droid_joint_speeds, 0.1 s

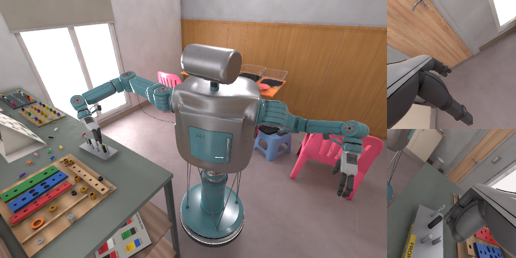R joints 96 120 -95 91 144 -80 -97, 262 -545 86, 12 18 -98, 52 82 22, 0, tips 21 44 80, 17 48 125, 6 44 74. L joints -42 19 88 124 90 -88 -37, 145 540 50, 0 0 -100, -100 0 0, 96, tips 15 12 123, 21 -106 124, 4 -106 125. Torso joints 217. Base. Camera 832 165 676, -78 -28 -56, -33 94 -1

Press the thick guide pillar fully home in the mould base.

[0.04, 0.00, -0.16, 0.01, 0.04, 0.04, -0.15, 1.00, 0.000, 0.000, 0.000, 0.000, 0.000, 0.000, 0.000, 0.000, 0.000, 0.00, 0.00, 0.00, 0.00, 0.00, 0.00, -0.01, 0.00, 0.000, 0.000, 0.000, 0.000, 0.000, 0.000, 0.000, 0.000, 0.000, 0.000, 0.000, 0.000, 0.00]
